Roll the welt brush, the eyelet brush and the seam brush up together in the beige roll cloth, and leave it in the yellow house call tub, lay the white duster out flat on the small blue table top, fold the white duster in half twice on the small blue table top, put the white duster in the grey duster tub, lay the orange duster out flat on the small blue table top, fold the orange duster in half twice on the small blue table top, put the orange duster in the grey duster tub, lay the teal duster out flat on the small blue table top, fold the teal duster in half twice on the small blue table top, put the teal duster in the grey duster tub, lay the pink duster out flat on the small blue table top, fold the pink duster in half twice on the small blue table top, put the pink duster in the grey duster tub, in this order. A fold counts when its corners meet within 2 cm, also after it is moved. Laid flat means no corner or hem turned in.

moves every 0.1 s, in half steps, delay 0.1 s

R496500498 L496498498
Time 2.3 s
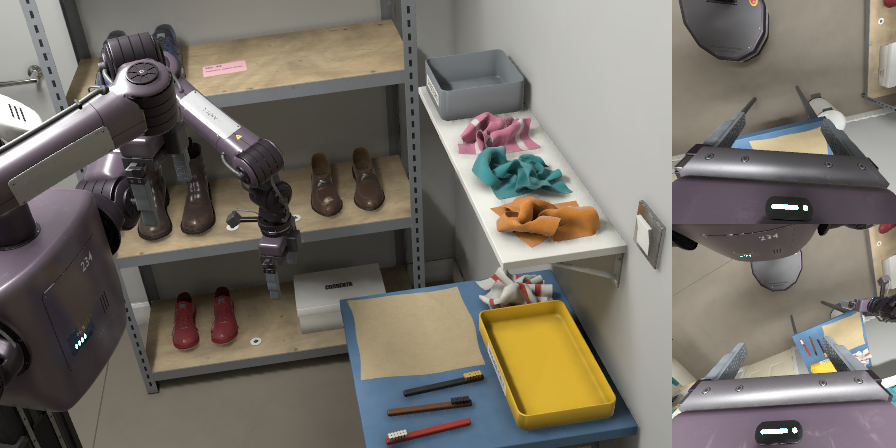C534 R427649495500600500523500597110e377612434 L451756579500600500524500597110e397654618

B503502502
L498498499 B510508509
B519516518
B528523526
B535530532
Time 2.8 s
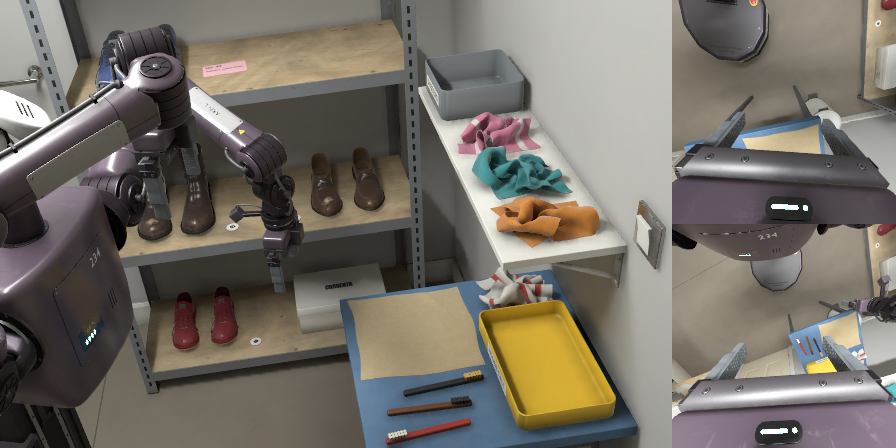C534 R434649502500600500518500598110e390612440 L455756588500600500519500598110e400654625

R506500506 B541535538
B545539542
B547540545
B547541545
B546540544
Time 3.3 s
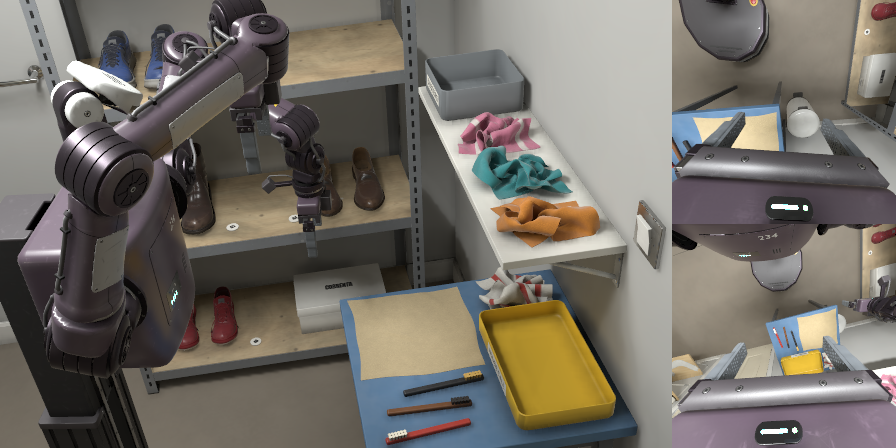C534 R463649533499600500502500600110e427612463 L469756621499600500503500600110e408654647

B543537541
B538533536
B532527530
B524520523
B516513515
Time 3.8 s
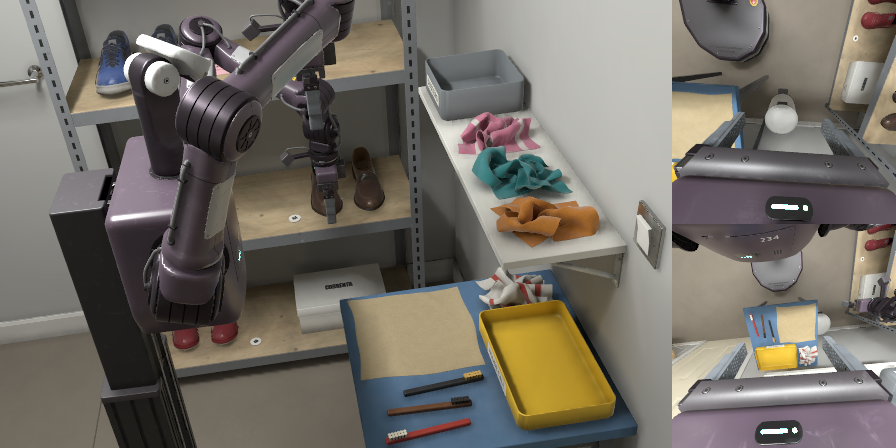C534 R481649561499600499489500599110e454612485 L475757648500600500490500599110e411653666

B507505506
hold
hold
hold
hold
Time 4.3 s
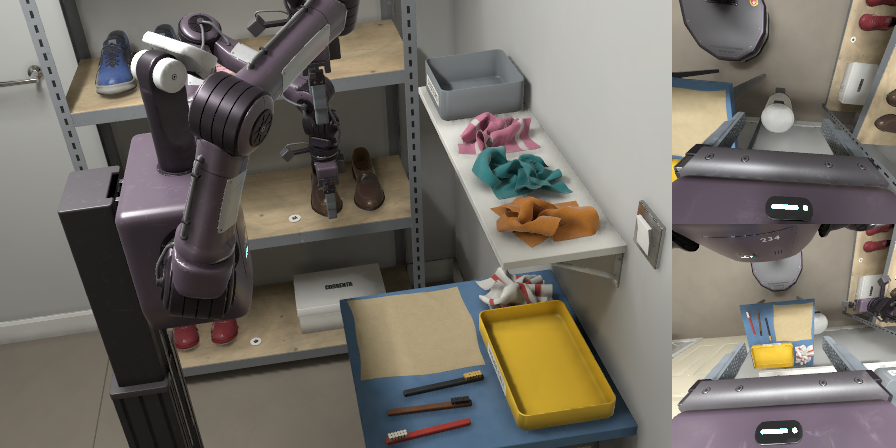C534 R481648561500600500488500599110e456612487 L474756649500600500489500599110e411654668

hold
hold
hold
hold
hold
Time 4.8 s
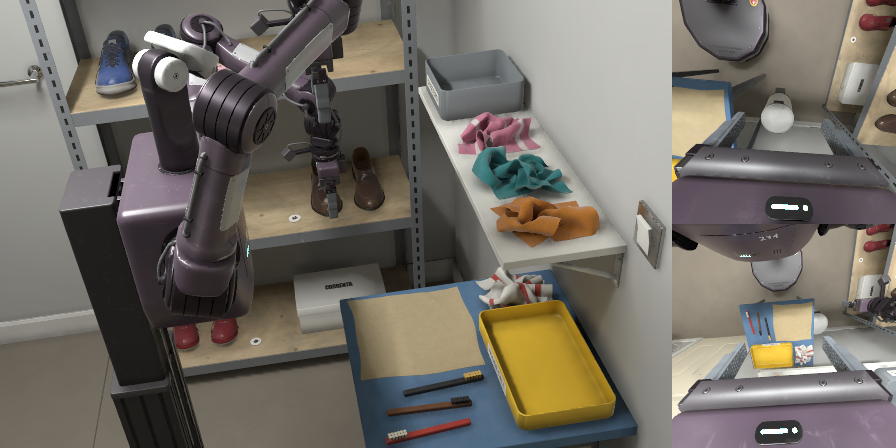C534 R482649562500600500488500599110e456612487 L475756650500600500489500599110e411654668

E499501
E484506
E455517
E421531
E395541
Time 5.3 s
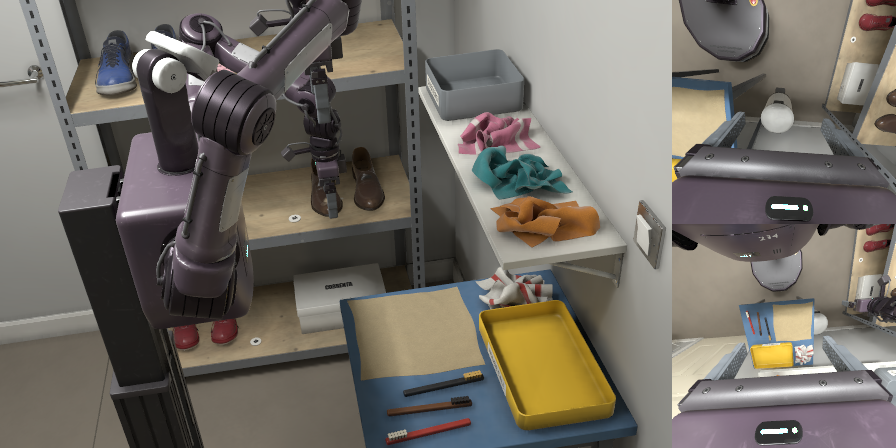C534 R482649563500600500488500599110e457612488 L475756650500600500489500599110e411654668

E385546
E393542
E419532
hold
hold
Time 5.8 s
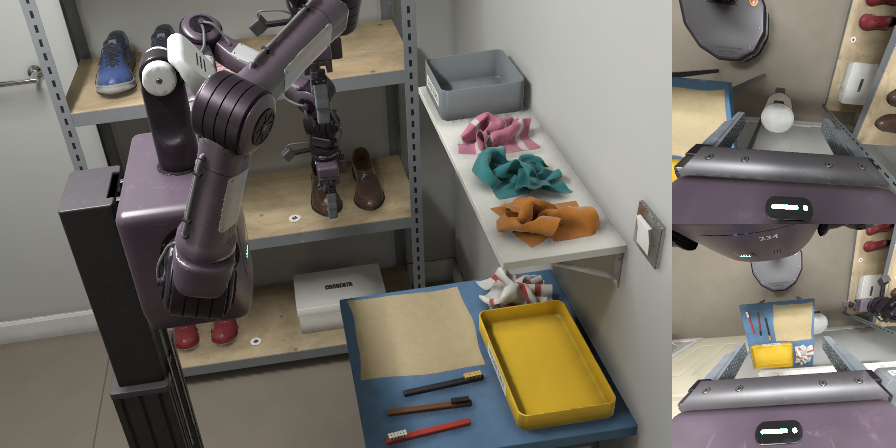C534 R481649562500600500488500599110e457612488 L475756650500600500489500599110e411654668

hold
hold
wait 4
R498500498
R498504500500500502500
R496508500500498504500
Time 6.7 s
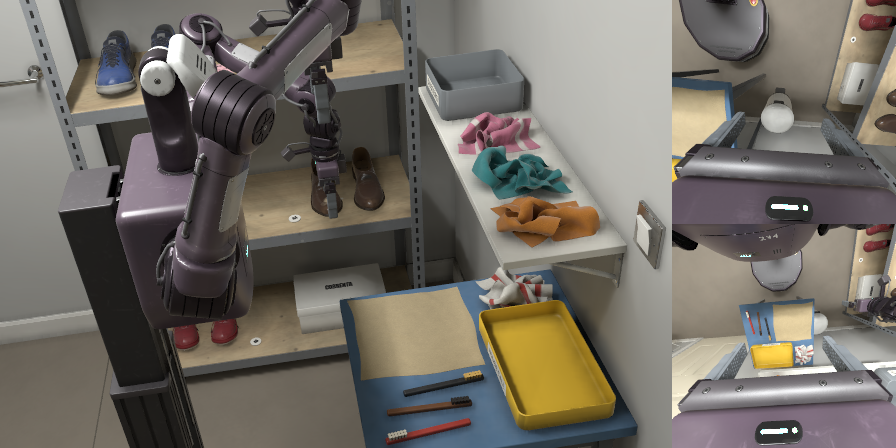C534 R482649562499600500488500599110e457612488 L475756650500600500489500599110e411654668

R496512502499496506500
R496516504499496508500
R495520505499496510500
R493524507499496512500
R493526507500496514500
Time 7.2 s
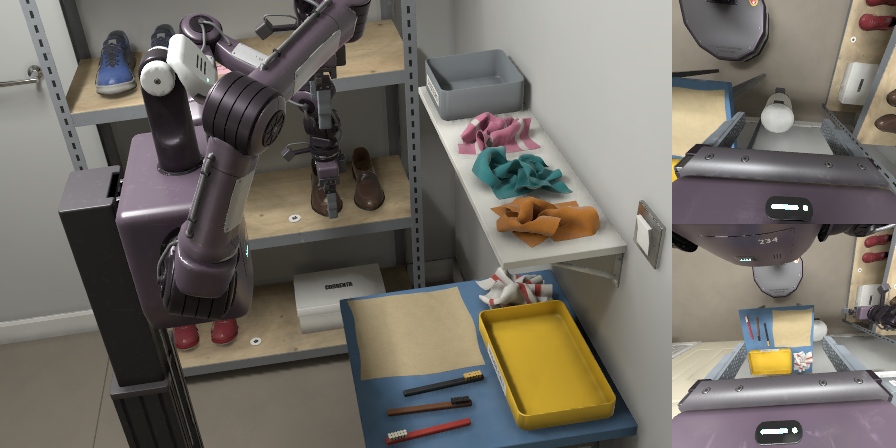C534 R481654564492600498485500599110e462614489 L475756650500600500489500599110e411654668

R491530507500494516500e541520511
R489532509498492518500e547524514
R487534511498492520500e544526517
R484536512500492520500e544528517
R480538512499492522500
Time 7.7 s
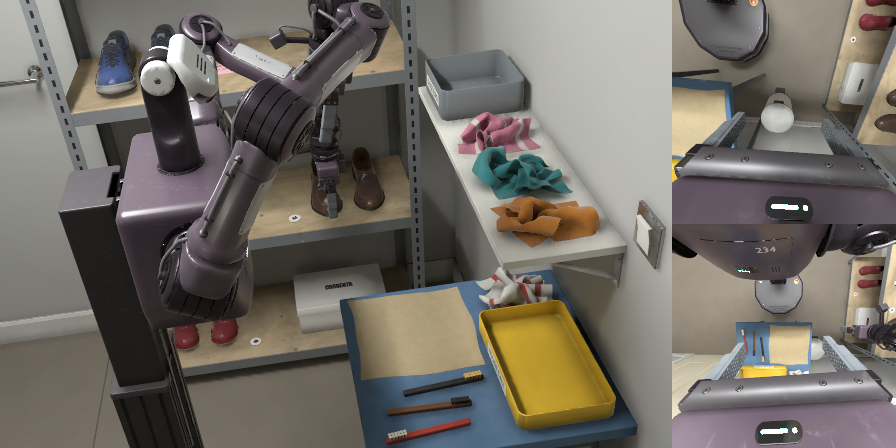C534 R479663568475597496479498598110e472620493 L475756650500600500489500599110e411654668

R478540512499492526500
R475540511501490528500
R473540511501490528500e552548518
R469538510501490528500e554556520
R466536512502490532500
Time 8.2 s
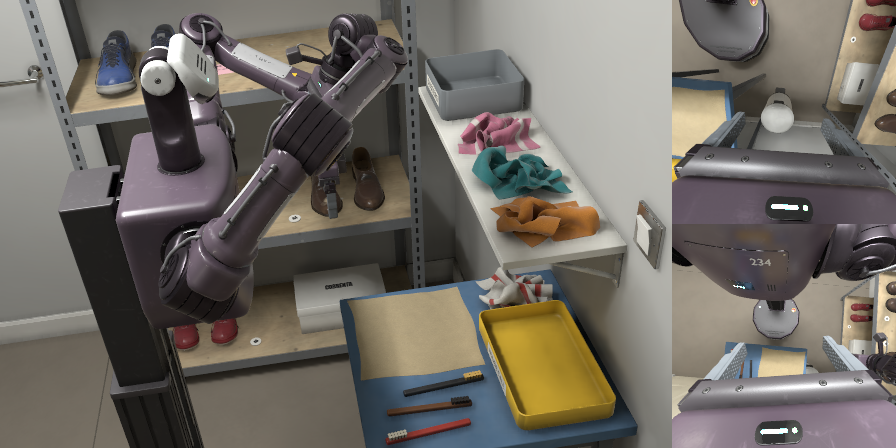C534 R472674572452587492471492595110e485631497 L475756650500600500489500599110e411654668

R462534512502488534500
R459532509502488534500
R457528507504488537500e544574521
R455524507505490539500e544582519
R455520507505490539500e538586521
